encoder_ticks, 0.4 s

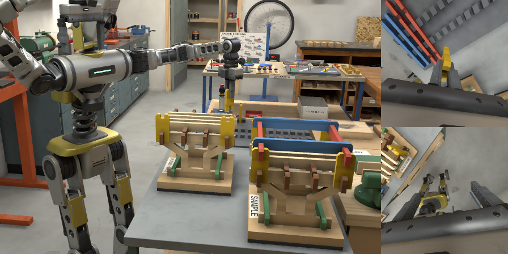R joints 152 44 -103 97 140 -114 60, 300 -200 491, 0 0 -100, 0 -100 0, 110. L joints 98 98 -86 103 91 -103 82, 311 516 220, 0 0 -100, 97 -22 0, 12. Torso joints 473. Base. Camera 1329 -901 661, -62 71 -32, 75 66 1
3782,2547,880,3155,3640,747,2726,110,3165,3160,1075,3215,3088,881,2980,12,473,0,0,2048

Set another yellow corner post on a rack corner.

3782,2547,880,3155,3640,747,2726,110,3176,3002,1122,3211,3128,831,2966,0,473,0,0,2048
